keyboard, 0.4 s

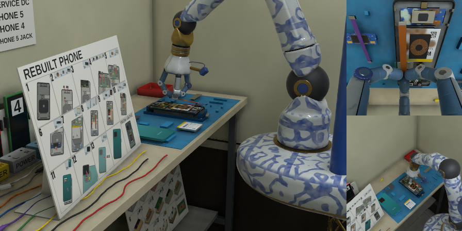R 1 429 1508, -14 99 6, -81 -8 -58, 4, tips 0 -11 132, 9 5 132, -7 5 132. Base. Camera 477, 0 31 95, 100 0 0

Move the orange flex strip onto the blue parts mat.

> d33 w52 e1 l2 x3 thumb 0 1 0 index -1 0 -1
